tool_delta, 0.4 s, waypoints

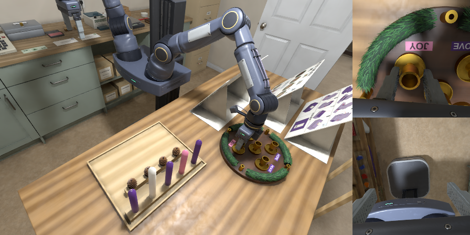R -416 307 818, 0 100 0, -72 0 70, 110. L 328 584 464, 0 100 -1, 73 1 68, 36. Base. Camera 643, 6 69 72, 100 -9 0

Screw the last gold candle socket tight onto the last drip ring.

R500500500 L500499501500500444499 B500500500
